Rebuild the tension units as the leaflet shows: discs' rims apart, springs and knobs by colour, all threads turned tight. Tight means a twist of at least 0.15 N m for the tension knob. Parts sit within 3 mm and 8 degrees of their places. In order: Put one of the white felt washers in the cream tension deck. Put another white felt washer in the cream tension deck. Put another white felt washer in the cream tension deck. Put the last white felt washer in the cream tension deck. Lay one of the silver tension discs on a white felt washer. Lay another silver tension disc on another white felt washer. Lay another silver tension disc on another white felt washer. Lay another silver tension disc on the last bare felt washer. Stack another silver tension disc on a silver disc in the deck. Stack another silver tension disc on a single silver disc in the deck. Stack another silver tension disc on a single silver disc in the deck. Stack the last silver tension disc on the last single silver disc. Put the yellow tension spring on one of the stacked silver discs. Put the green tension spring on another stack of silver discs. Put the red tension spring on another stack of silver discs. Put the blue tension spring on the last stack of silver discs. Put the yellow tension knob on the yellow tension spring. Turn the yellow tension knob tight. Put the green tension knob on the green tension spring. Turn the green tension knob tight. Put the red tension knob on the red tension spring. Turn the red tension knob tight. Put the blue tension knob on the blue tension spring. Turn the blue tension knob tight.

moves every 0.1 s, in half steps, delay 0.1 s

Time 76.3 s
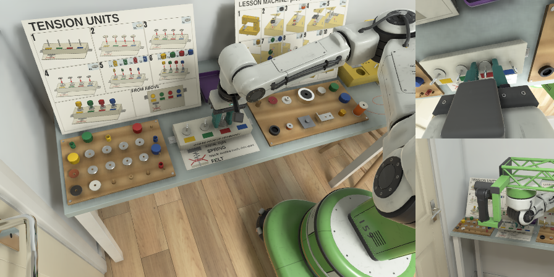C557 R530672376500600500594500535034e613588380

hold
R500484500
R500466500
R497446498e498458499
R487438491
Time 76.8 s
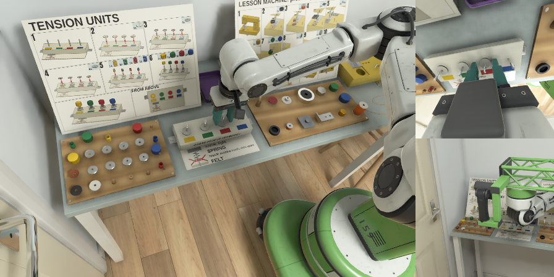C557 R530665376500600501594500535034e613583380

R463456476
R441480462
R423494450498500499500
R411498442e400508511
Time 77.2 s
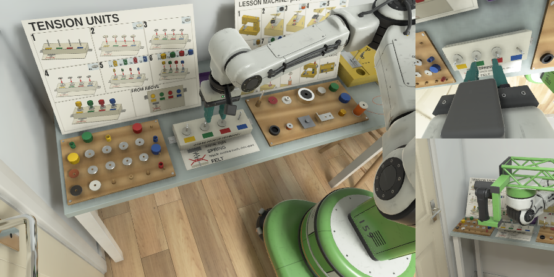C557 R519659369500600500594500535034e601581382

R407502437e396504506
R409502438
R409502438
R408502440
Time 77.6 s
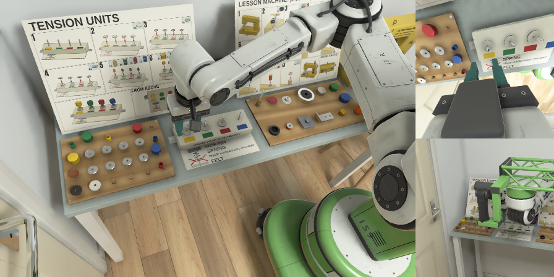C557 R499660355501600500594499535034e578583382

R406500439e396508480
R406500439e396506473
R408502440e401510469
R409502438e402508460
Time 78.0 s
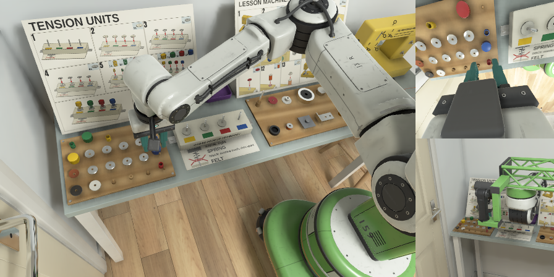C557 R479660342501600500594499535034e556585376

R408502440
R409504438
R410504441
R415516444e420514440
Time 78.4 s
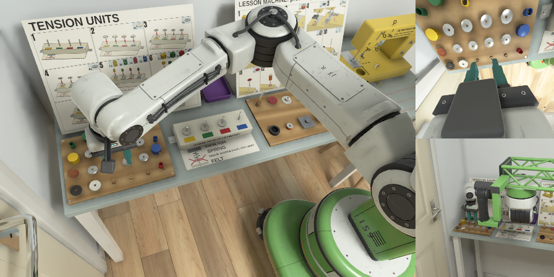C557 R459661329501600500594499535034e535588365

R435534457
R456548472
R480546487
R493530496
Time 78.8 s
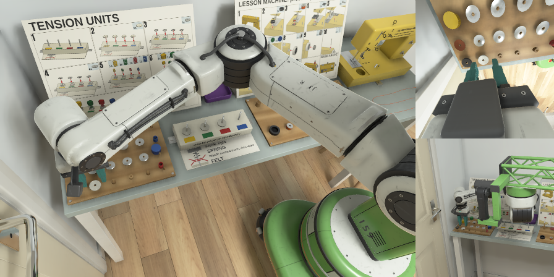C557 R448670322501600500594499535034e525593356

R500514500
hold
hold
hold
hold
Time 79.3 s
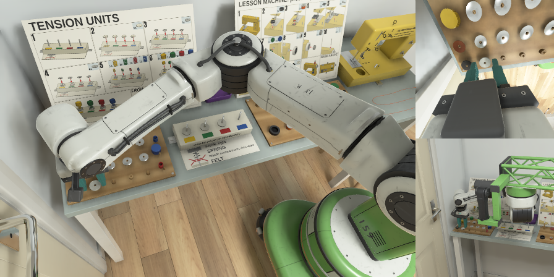C557 R448672322500600500594500535034e525595356

hold
R499510502
R501518503
R502520501
R500516500
R500510500
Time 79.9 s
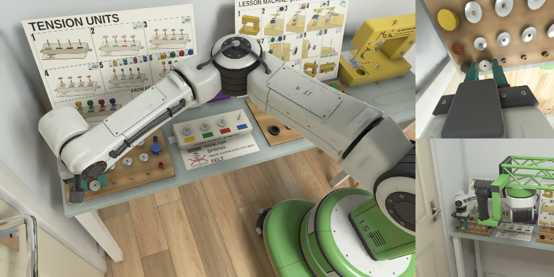C557 R448675322500600500594500535034e525597356

hold
hold
R500500500500500500493
hold
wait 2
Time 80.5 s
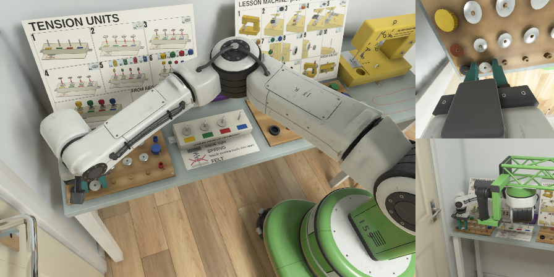C557 R448676322500600500594500535034e525598356

hold
R500500500500500500495
hold
R500498500500500500494
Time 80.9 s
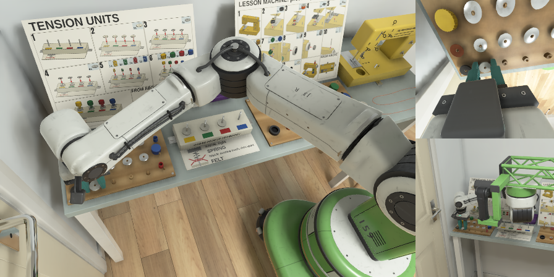C557 R448676322500600500594500535027e525598356

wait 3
R501486498
R503468499
R510444507e512466515
R520428513e522456524
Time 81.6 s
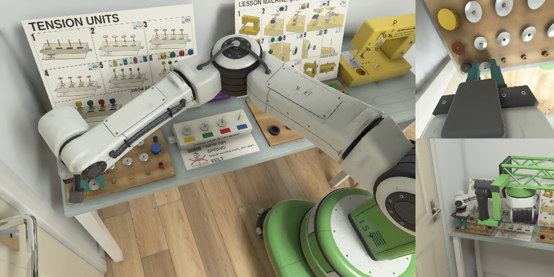C557 R449671322500600500594500535027e526594357

R542436527e541458539
R565462540
R581480551
R589490554e583484556
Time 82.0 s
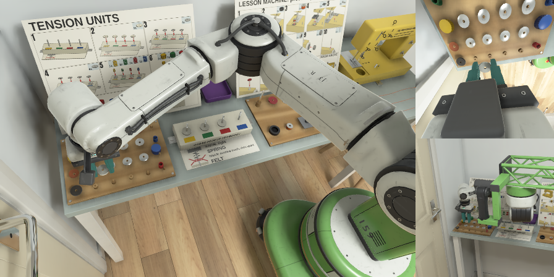C557 R459660329500600500594500535027e539588367

R591498555e589484551
R591498555e594492547
R590496556e595492541
R591498555
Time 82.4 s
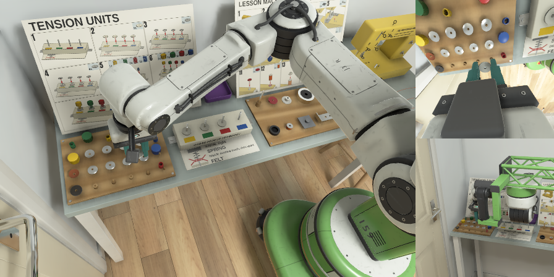C557 R479659341500600500594500535027e559585378

R591500555
R590500556e597490520
R590498556e600482515
R591496555e602484509
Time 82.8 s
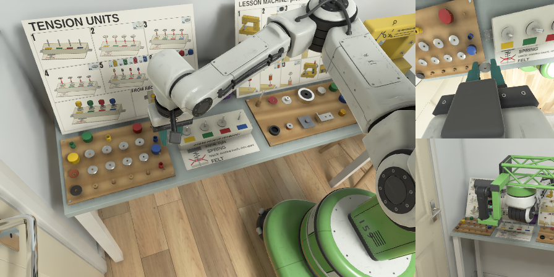C557 R498659353500600500594500535027e581583382

R590496556e603486503
R590498556e600490496
R590498556e599488491
R591496555e598486485
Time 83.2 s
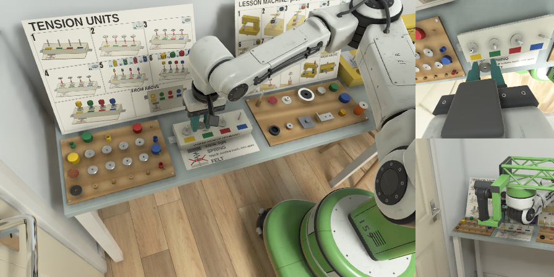C557 R518658365500600500594500535027e603580382

R589498554e597488480
R585498553e587490476
R575504546e570494477
R560508537e554496480
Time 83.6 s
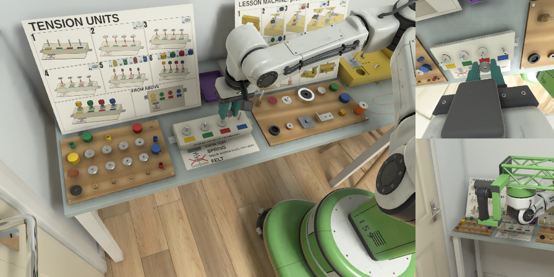C557 R536658377500600500594500535027e622578377

R538514522
R517516511
R505510503
R502504501
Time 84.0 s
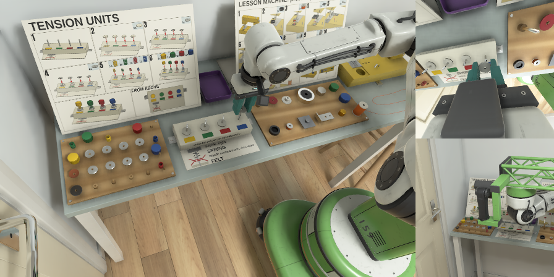C557 R543661381500600500594500535027e626579376

hold
hold
hold
R500508500
R501518503
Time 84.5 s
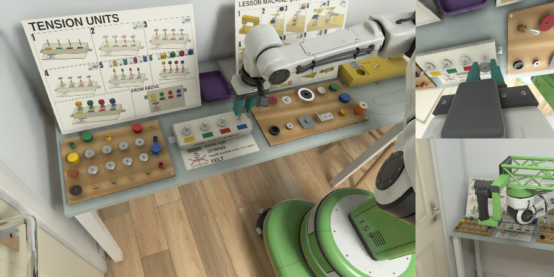C557 R544662381500600500594500535027e626580376

R501524503
R500528500
R500530500
R500528500
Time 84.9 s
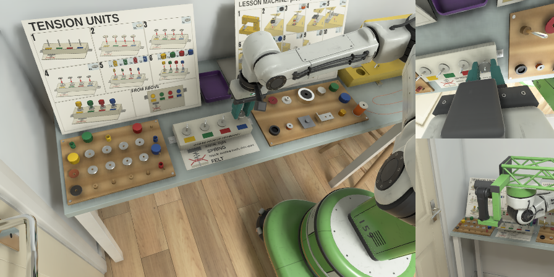C557 R544668381500600500594500535027e626584376

R500524500
R500518500500500500510
R501512498500500500507
hold
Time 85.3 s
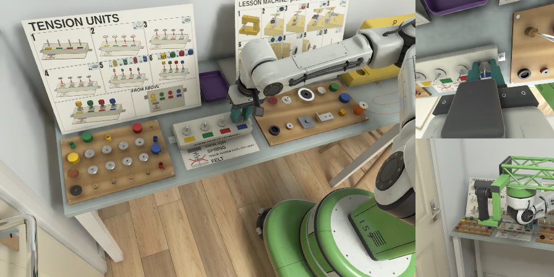C557 R543672381500600500594500535031e625587376

hold
R500500500
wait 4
R500486500
R500470500
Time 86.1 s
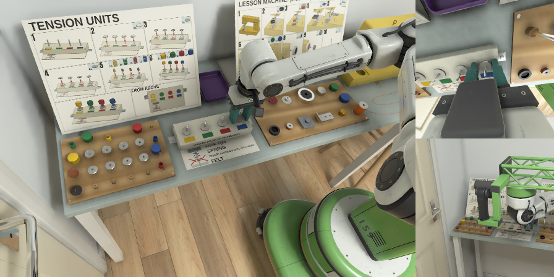C557 R544672381500600500594500535034e626587376

R498452499e501462498
R491442496500500500495
R474452485500496500500
R453472474500494500500
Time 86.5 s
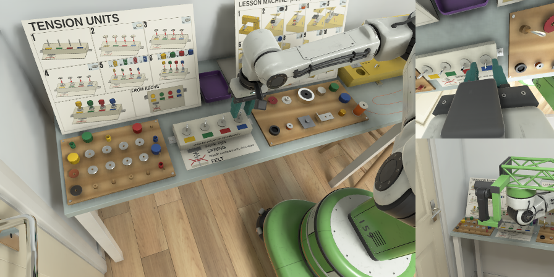C557 R542661381500600500594500535034e624579376

R431490462500492500500
R415498454500490500500e416506526
R409502453500490500500e405506524
R409504453500490500500e404510519
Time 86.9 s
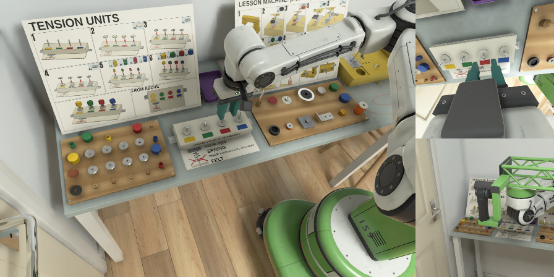C557 R526659372500600500591500541029e607580381

R410504451500490500500e401514512
R409502450499490502500e403510506
R407500451499490502500
R409500453500490500500
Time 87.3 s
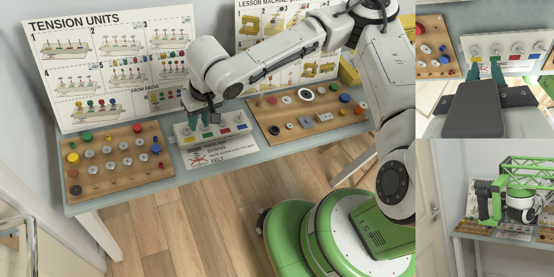C557 R507660361500600500588500548029e585583383

R410502451500490500500
R410504451502490501500
R414510453502490501500e406512479
R420522457499492502500e414514475
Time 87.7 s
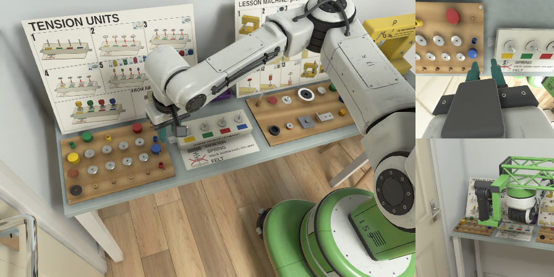C557 R487661351501600500584499555029e564586379

R441538469499494502500
R464546481
R484540492502498501500
R495526497
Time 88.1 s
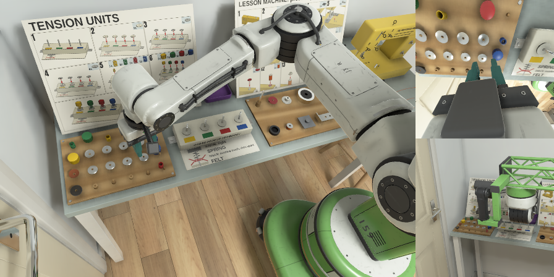C557 R476669345501600500582500558029e554591375

R500512500
hold
hold
hold
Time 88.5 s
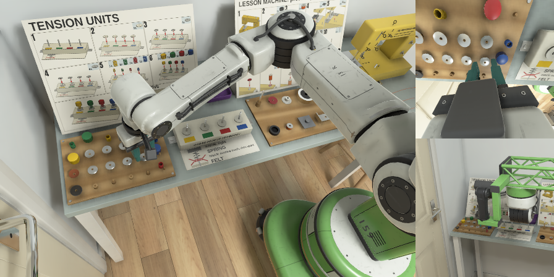C557 R476671345500600500582500558029e554592375

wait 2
R500510500
R500522500
R500524500
R500518500
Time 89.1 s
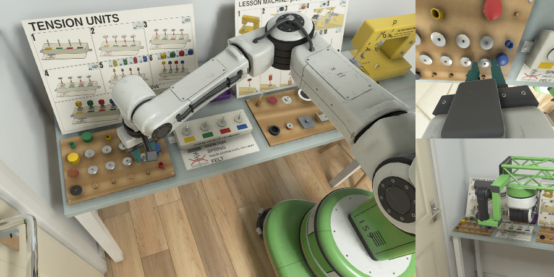C557 R476675345500600500582499558029e553595375

hold
hold
hold
R500500500500500500493
hold
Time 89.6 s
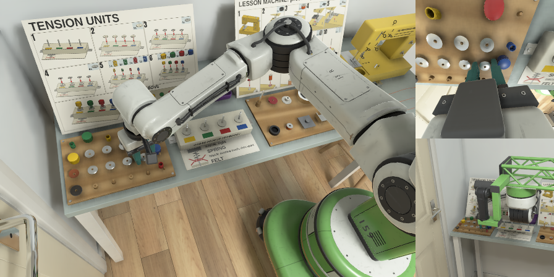C557 R476676345500600500582500558029e553596375

hold
hold
R500500500500500500495
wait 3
R500488500
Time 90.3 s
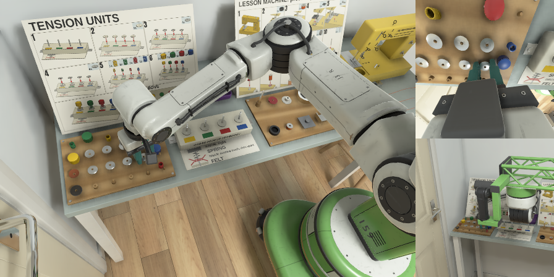C557 R476676345500600500581499558024e553596375

R502472501
R505448503e510466507
R512432508500502500500e520454510
R529434521500508500500e535454516
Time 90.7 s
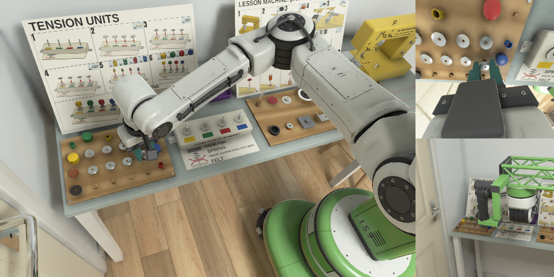C557 R476668345500600501582500558024e555589376

R548450536498514499500e558466521
R564470549498518499500e576476523
R572484554500518500500
R575494554500518500500
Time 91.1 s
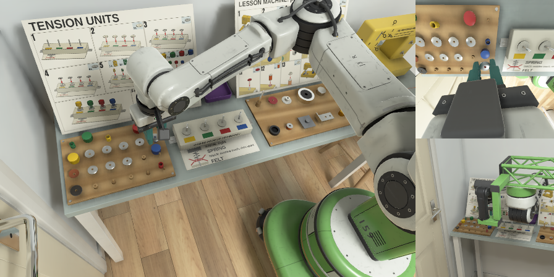C557 R487660354500600500587500549024e570584381

R570492553500518500500
R560502547499516497500
R546508535499514497500e547496505
R527514520e529498503
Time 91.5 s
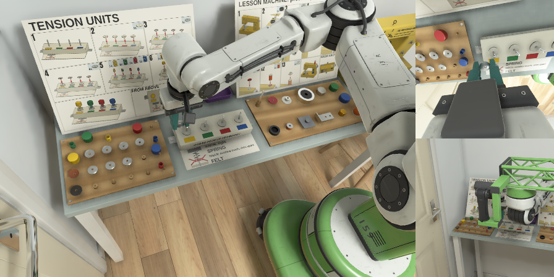C557 R501659364500600500593500538024e585583383

R513516509
hold
R501500503502502501500
hold
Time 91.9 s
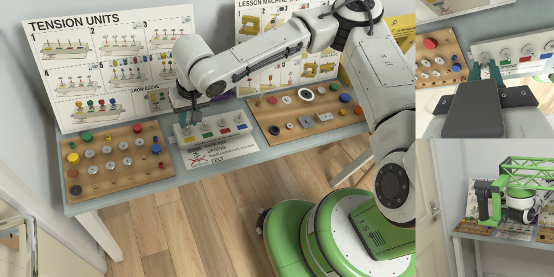C557 R504661366500600500594500535024e587584383

R500500500500500500500
hold
hold
R498508499
R498516499
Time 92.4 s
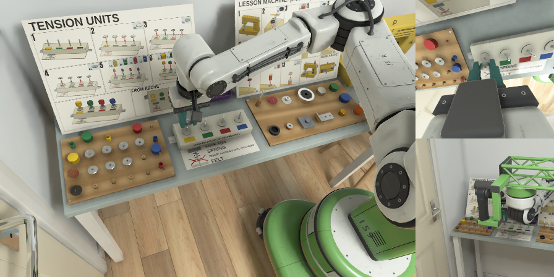C557 R504662366500600500594500535024e586584383

R501522498
R501524498
R500526500
R500524500
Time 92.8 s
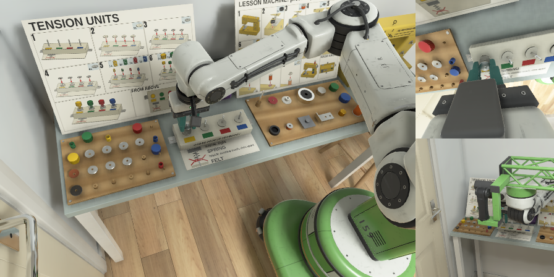C557 R504667366500600500594500535024e586588383

R500520500
R500516500500500500510
R500510500500500500508
hold
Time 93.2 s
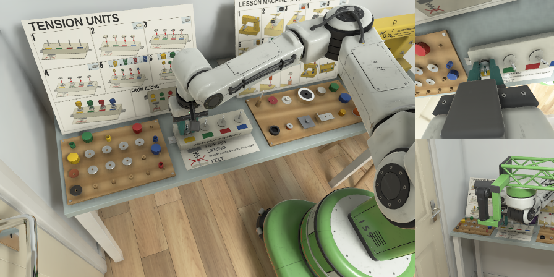C557 R504671366500600500594500535024e586590383

hold
hold
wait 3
R500484500
R500468500
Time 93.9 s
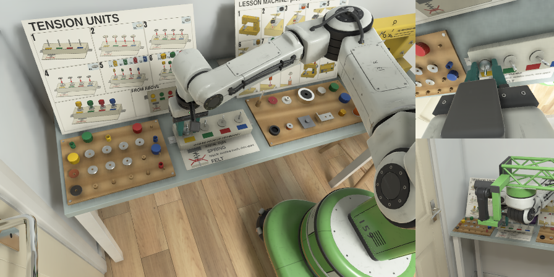C557 R504671366500600500594500535032e586590383

R498452496e501466503
R489446491e491460499
R468460479
R445482464
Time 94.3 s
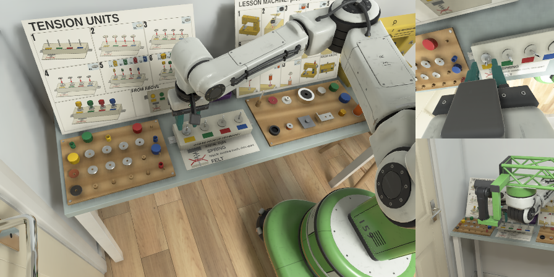C557 R502661365500600500594500535032e583583383

R425494454
R416500445e410506484
R413504443e403508477
R413506443e405510474
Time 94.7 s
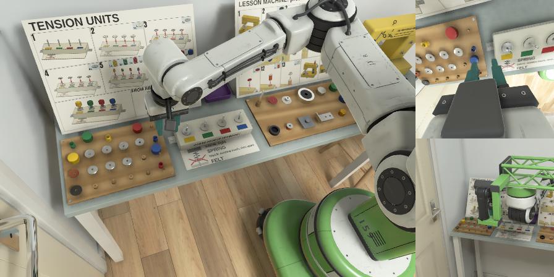C557 R486660354501600500594499535032e564585379

R415512444e410512470
R421522449
R441536462
R465546477
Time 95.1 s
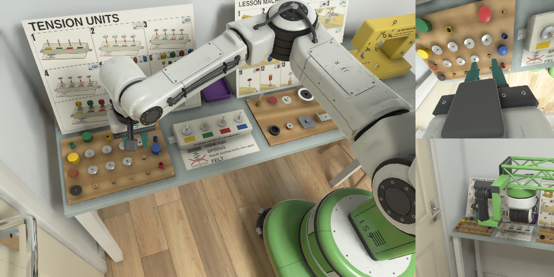C557 R468663343501600500594499535032e546589372

R483542489
R493526496
R500512500
hold
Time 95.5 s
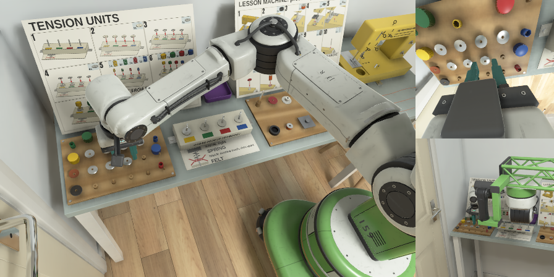C557 R465671341501600500594499535032e544594370

hold
hold
R500500500
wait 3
R502510501
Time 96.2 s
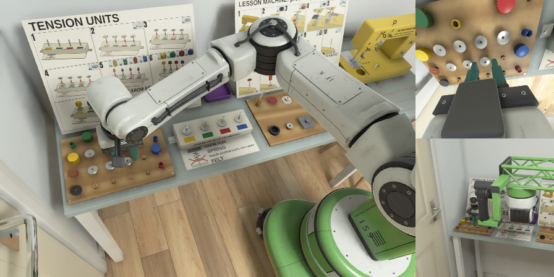C557 R465671341500600500594500535032e544594370

R502522501
R502524501
R501520498e501508498
R500512500e497498498
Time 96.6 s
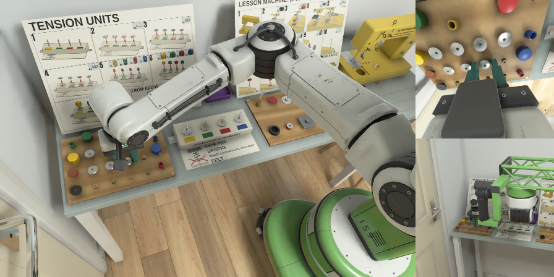C557 R465676341500600500594500535032e544597370

Re498498499
hold
R500498500500500500493
hold
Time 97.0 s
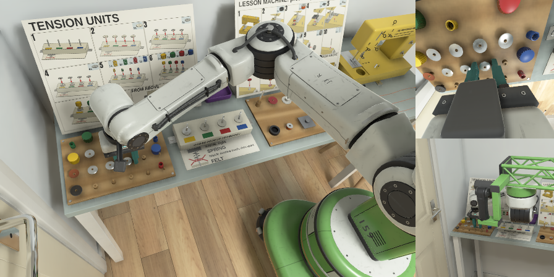C557 R465677341500600500594500535032e543596370

hold
hold
R500498500500500500493
hold
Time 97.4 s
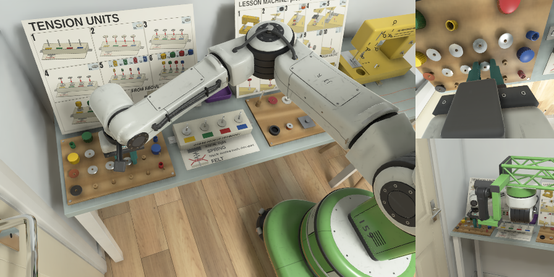C557 R465677341501600500594499535025e543596370

hold
hold
R501486498
R503470499
R507446504
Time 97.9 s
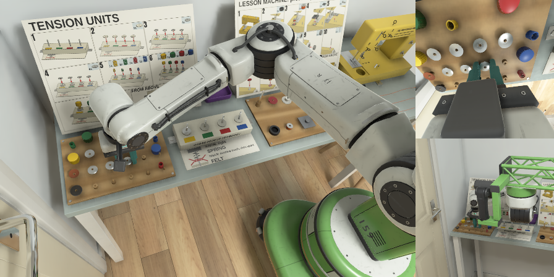C557 R465674341500600500594500535024e544595370

R515432510
R535436520e538454522
R557452533
R575472542
